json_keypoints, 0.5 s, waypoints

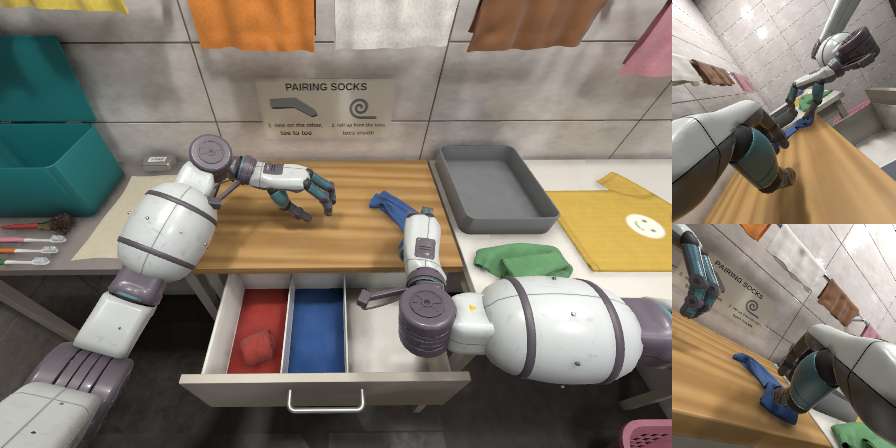R 642 -172 890, 67 -16 -72, 70 -18 69, 22, tips 21 37 153, 30 79 155, 6 79 154. L 708 47 899, 0 -50 -87, 0 87 -50, 36, tips 21 -30 153, 30 -86 154, 6 -86 154. Base. Head 0 48. Camera 208 0 1408, 67 0 -74, 0 -100 0
{"right": {"points": [561.2, -152.6, 976.5, 627.4, -168.4, 875.5, 656.8, -175.9, 904.7], "thumb": [21.2, 36.5, 153.0], "index": [29.7, 79.0, 154.7], "middle": [5.7, 79.1, 154.4]}, "left": {"points": [707.1, 107.0, 1002.8, 707.6, 71.0, 885.0, 707.7, 22.6, 913.0], "thumb": [21.3, -29.8, 153.0], "index": [30.0, -86.2, 154.5], "middle": [5.9, -86.0, 154.5]}, "base": [0.0, 0.0, 0.000], "head": [0.000, 0.837]}

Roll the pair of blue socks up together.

{"right": {"points": [562.6, -152.5, 991.4, 619.0, -166.0, 884.3, 651.2, -174.2, 910.6], "thumb": [21.4, 36.3, 153.1], "index": [29.5, 79.2, 154.5], "middle": [5.7, 79.0, 153.9]}, "left": {"points": [707.2, 105.8, 1003.4, 707.3, 71.0, 885.1, 707.8, 22.2, 912.8], "thumb": [21.5, -29.5, 153.1], "index": [30.0, -86.1, 154.5], "middle": [5.9, -86.5, 154.5]}, "base": [-0.2, 0.0, 0.000], "head": [0.000, 0.835]}
